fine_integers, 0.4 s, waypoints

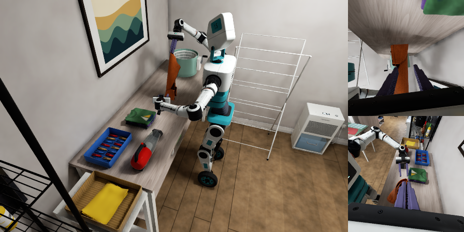R 440 -10 470, -3 74 -68, 100 3 0, 3. L 421 221 199, 25 -92 -31, 96 26 0, 50. Base. Camera -153 1513 1111, 28 -73 -62, -94 -35 0
43995,-1010,46998,-16964,-17545,-7447,301,42106,22080,19944,12031,15760,-8768,4988,0,0,0

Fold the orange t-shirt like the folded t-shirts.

43938,-1047,46998,-16963,-17541,-7450,119,42183,22167,19988,12036,15767,-8758,4988,10,-5,-3
